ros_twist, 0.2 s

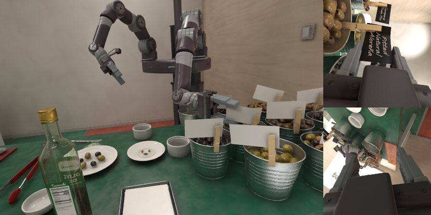R 456 -45 271, -3 73 -69, -61 -56 -57, 74. L 509 539 184, 22 97 -9, 18 5 98, 56. Camera 1052 690 376, -75 -60 -29, -61 79 -7

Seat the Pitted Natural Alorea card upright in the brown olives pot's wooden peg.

right_twist: {linear: {x: 0.000, y: 0.000, z: 0.000}, angular: {x: 0.00, y: 0.00, z: 0.00}}
right_gripper: {position: 0.074}
left_twist: {linear: {x: 0.002, y: 0.001, z: -0.007}, angular: {x: 0.00, y: 0.00, z: 0.00}}
left_gripper: {position: 0.053}
